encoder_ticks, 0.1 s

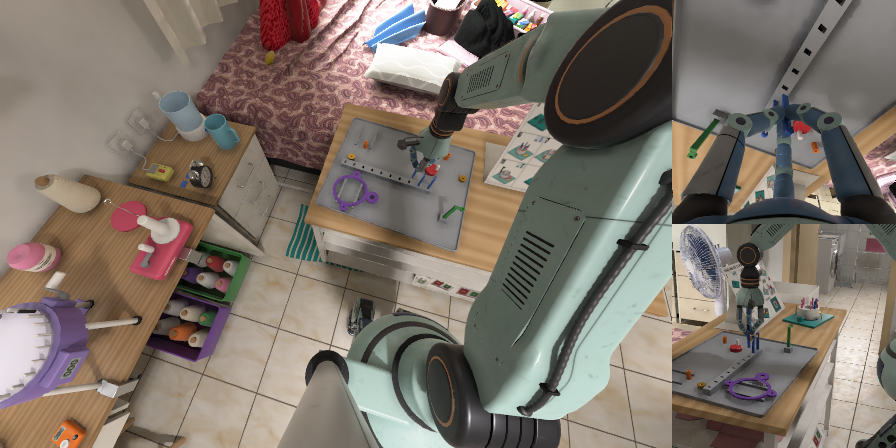R joints -9 31 98 -1 43 15, 501 85 119, 0 1 -100, 100 -8 0, 2, tips 0 -7 146, 9 5 147, -8 5 147. Torso joints 280. Base. Camera 26 225 704, 35 10 -93, 26 -96 0
1944,2404,3157,2036,2541,2215,2,0,-7,146,9,5,147,-8,5,147,280,0,0,2048

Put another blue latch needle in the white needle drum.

1944,2404,3157,2036,2543,2215,0,0,-3,144,3,2,144,-2,2,144,280,0,0,2048
